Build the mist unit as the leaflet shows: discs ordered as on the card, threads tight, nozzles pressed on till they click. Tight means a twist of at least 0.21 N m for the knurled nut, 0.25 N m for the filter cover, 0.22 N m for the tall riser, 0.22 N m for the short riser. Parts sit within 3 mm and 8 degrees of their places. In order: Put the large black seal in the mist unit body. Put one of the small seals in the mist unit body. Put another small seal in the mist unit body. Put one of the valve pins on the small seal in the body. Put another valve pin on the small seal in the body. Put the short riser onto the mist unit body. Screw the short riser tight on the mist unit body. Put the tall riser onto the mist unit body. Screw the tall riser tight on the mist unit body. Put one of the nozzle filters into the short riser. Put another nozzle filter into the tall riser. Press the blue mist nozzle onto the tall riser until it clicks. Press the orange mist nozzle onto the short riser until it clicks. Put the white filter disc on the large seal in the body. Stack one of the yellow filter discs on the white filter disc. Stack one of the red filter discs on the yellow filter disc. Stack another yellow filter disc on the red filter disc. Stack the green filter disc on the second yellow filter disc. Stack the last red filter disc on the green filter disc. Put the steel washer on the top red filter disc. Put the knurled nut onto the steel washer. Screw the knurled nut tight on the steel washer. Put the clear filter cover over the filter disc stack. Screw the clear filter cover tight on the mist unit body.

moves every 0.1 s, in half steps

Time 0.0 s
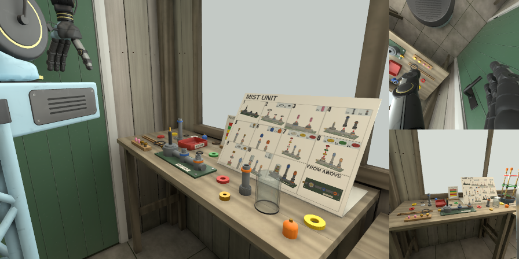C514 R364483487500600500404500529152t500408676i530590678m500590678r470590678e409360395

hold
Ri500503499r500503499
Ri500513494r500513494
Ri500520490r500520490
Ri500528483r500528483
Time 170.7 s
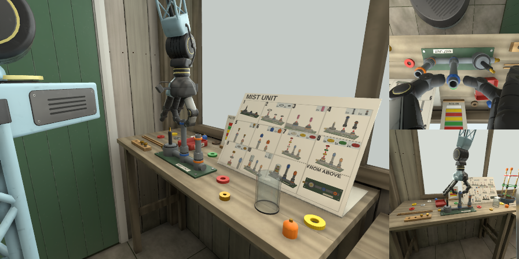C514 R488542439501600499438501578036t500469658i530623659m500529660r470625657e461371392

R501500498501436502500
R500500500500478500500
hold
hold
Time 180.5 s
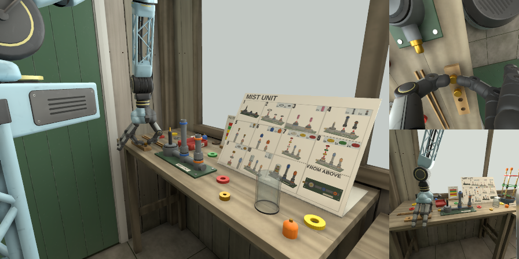C514 R441573483500600500406500467012t500480657i530614666m500515660r470614666e457400435

Ri500493505m500492496r500492505
Rr500492505
R500498500i500495503r500492505
R500486500i500499501r500492505
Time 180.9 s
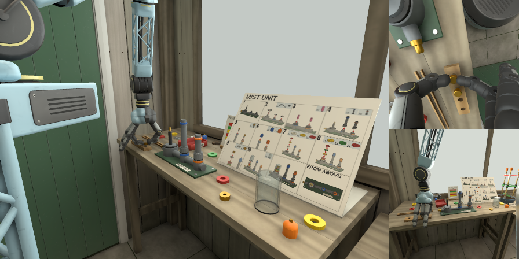C514 R441573483500600500406500467011t500480657i530607671m500515660r470604672e457400434

R504470499r500492504
R519454497i500499500
R539444494i500500499
R566434486i500499500r500497501
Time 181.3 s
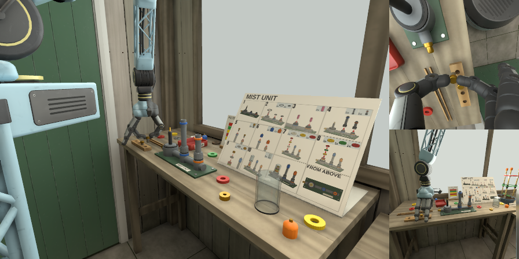C514 R445564482500600500406500467011t500480658i530604672m500515660r470596676e460394427

R585426483i500496502
R594422481500498500500i500493504
R596422482
R598422480
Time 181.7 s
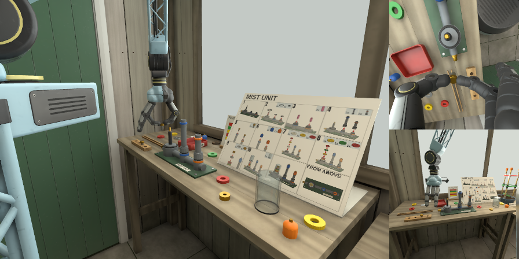C514 R464547478500600501406500466011t500480658i530600674m500515660r470594676e470386409

R600422475
R598426466
R595432455
R590446435
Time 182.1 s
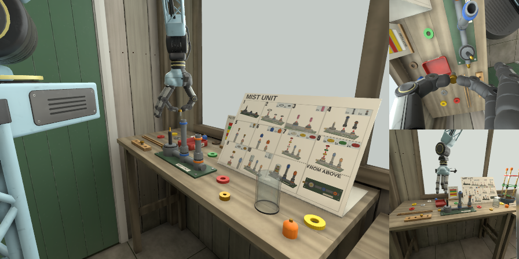C514 R485531470500600501406500466011t500480658i530598675m500515660r470594676e475379390

R582462416
R562486398
R542506387
R524522386
